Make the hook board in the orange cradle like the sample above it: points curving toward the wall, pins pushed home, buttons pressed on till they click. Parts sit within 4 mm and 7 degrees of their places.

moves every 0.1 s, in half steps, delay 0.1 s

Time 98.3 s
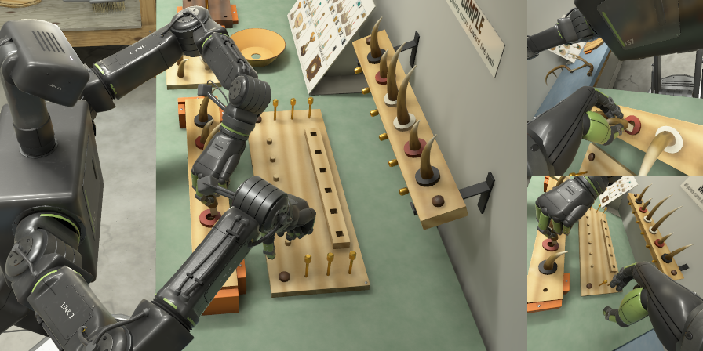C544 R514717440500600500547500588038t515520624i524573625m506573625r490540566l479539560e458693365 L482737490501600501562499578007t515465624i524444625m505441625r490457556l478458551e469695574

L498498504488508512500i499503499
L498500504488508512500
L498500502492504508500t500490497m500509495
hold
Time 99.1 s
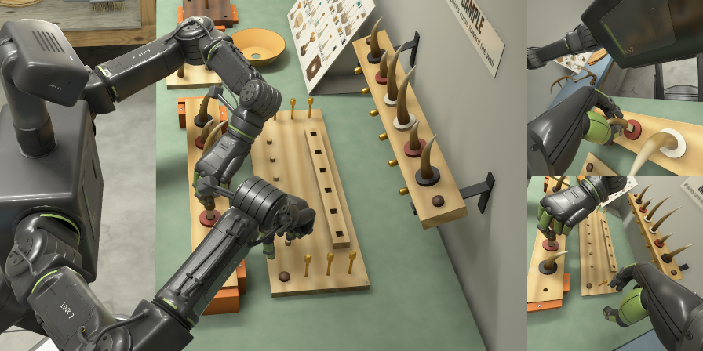C544 R514717440500600500547500588038t515520624i524573625m506573625r490540566l479539560e458693365 L481738490491599493566511574008t515465624i524444625m506441625r490457556l478458551e470701575

L498506502500502500500t500488496m500510495
Li499504498
Lt500487496
hold
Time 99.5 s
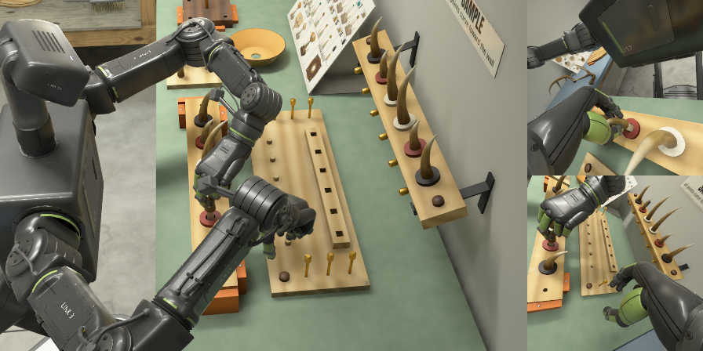C544 R514717440500600500547500588038t515520624i524573625m506573625r490540566l479539560e458693365 L481740490491599493566511574008t515465624i524444625m506441625r490457556l478458551e470702575

Lt500486495i499505498m500511494
L498500502502498500500
L498504500502496500500t500485495m499512494
L498508500
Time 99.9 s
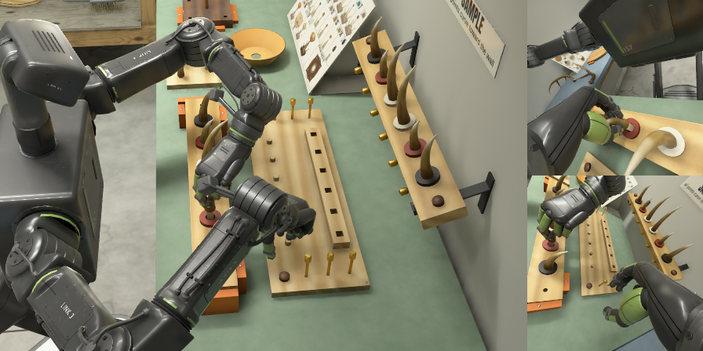C544 R514717440500600500547500588038t515520624i524573625m506573625r490540566l479539560e458693365 L482740490491599494566511575007t515465624i524444624m507441625r490457556l478458551e470702575

L498510502
L498508502
L498508502
Le500494498
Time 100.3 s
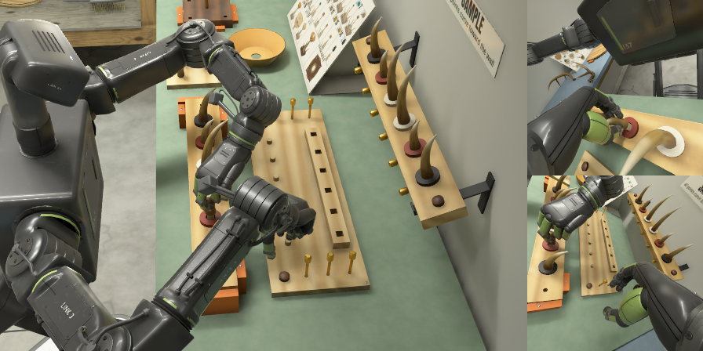C544 R514717440500600500547500588038t515520624i524573625m506573625r490540566l479539560e458693365 L481742490491599494565511575007t515465624i524444624m505441625r490457556l478458551e470703575

hold
hold
hold
L498506502500498502500
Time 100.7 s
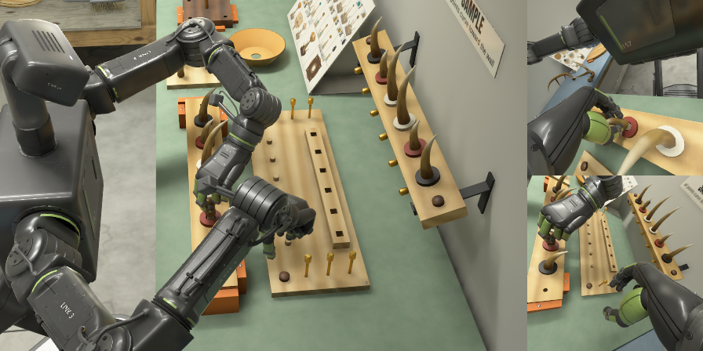C544 R514717440500600500547500588038t515520624i524573625m506573625r490540566l479539560e458693365 L482743490491599494565511575007t515465624i524444624m505441625r490457556l478458551e470702575

L498514502
L498518502
L498514502
L498508502
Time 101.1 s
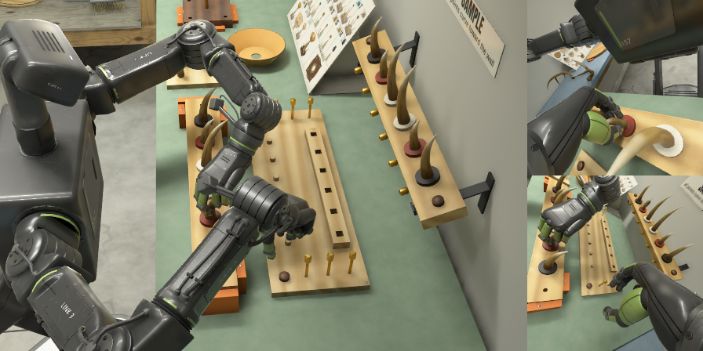C544 R514717440500600500547500588038t515520624i524573625m506573625r490540566l479539560e458693365 L482746490490599494564511576007t515465624i524444624m505441625r490457556l478458551e471704575

Lt501484494m500513493
Lt501481493i498507498m500514492
Lt502478491i498508497m500516491
Lt501483494i498507498m500513494
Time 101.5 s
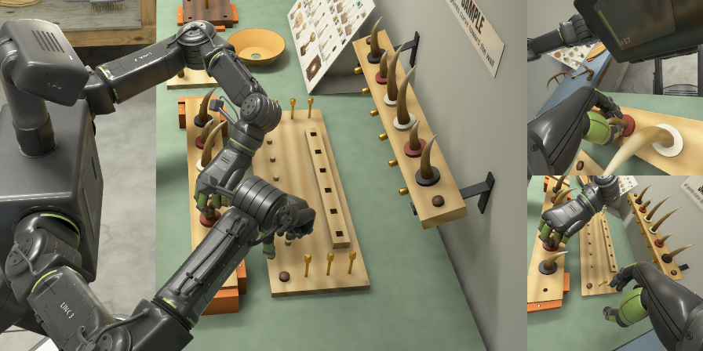C544 R514717440500600500547500588038t515520624i524573625m506573625r490540566l479539560e458693365 L482747490490599493564511576007t515465623i524444625m506441625r490457556l478458551e471705575

Lt500494498i500502499m500504498
L496500502t500501500i500499500m499499500
L498498502t500503500i500497500m499497500
Lt500505500i500495500m499495500
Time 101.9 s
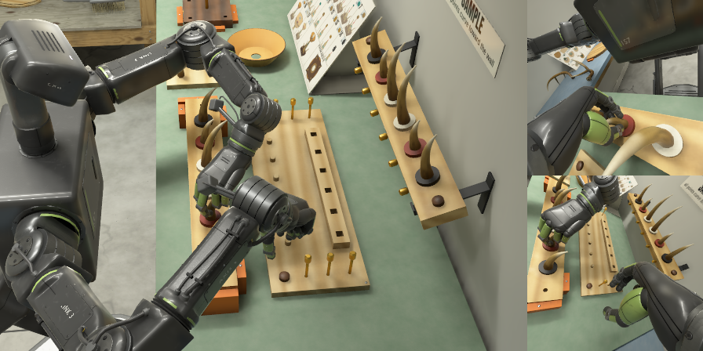C544 R514717441500600500547500588038t515520624i524573625m506573625r490540566l479539560e458693365 L481746490490599494564511576010t515466624i524443625m506440625r490457556l478458551e471705575

L498496500t500515500i500483500m500486500r500502504l501502502
L496494500t500512500i500484500m501488500r500501503l500501503
L496492502i500490500m501493500r500502507l501502506
L498492502r500500504l500501504
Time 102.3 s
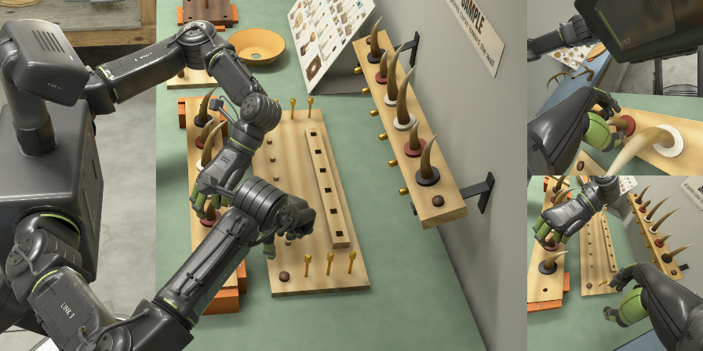C544 R514717440500600500547500588038t515520624i524573625m506573625r490540566l479539560e458693365 L481746490490599494564511576037t515479624i524427625m506427625r490458559l478459553e471704575

L498492502r500500504
L498486502t500500501r500500502l500500502
L498464502r500500502
L498442502r500500502e496470494
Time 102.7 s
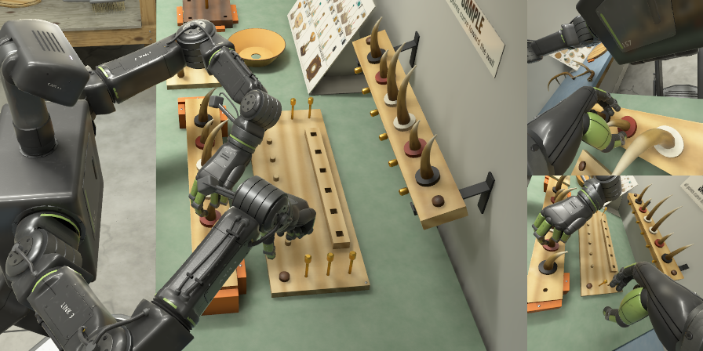C544 R514717440500600500547500588038t515520624i524573625m506573625r490540566l479539560e458693365 L481743490490599494564511576039t514480624i524426625m506426625r490459564l478461558e470704575

L498432500504500496500l501500501e494456490
L496436500508498492500r500501501e492454490
L496454500510496486500
L496474502510496484500l500500501
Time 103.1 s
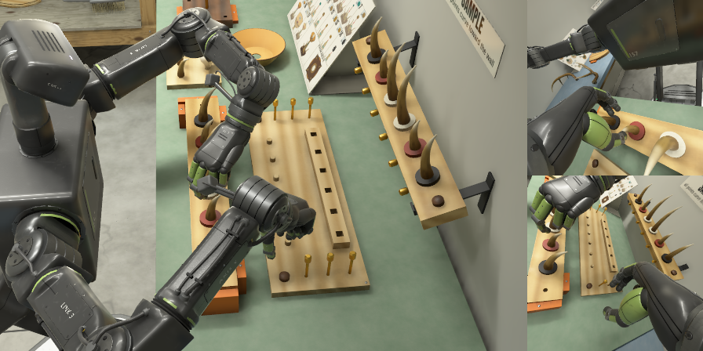C544 R514717440500600500547500588038t515520624i524573625m506573625r490540566l479539560e458693365 L481730490495600497564506577038t514480625i524426625m506426625r490459566l479461559e469695574

L498488502508496490500
hold
L498500502
hold
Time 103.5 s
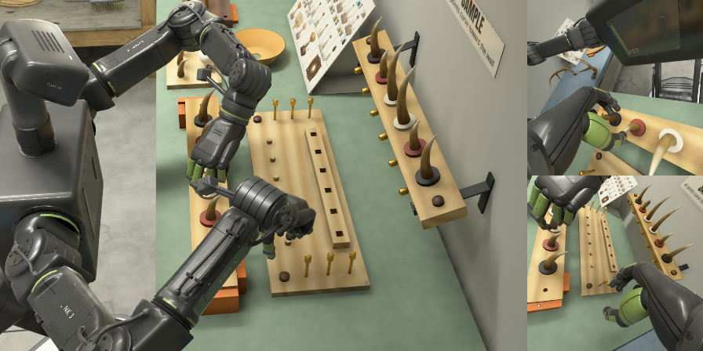C544 R514717440500600500547500588038t515520624i524573625m506573625r490540566l479539560e458693365 L482728490501600502562498578038t514480625i524426625m506426625r490460566l479461560e468691573

hold
hold
B497503500
B489510500
B478520500
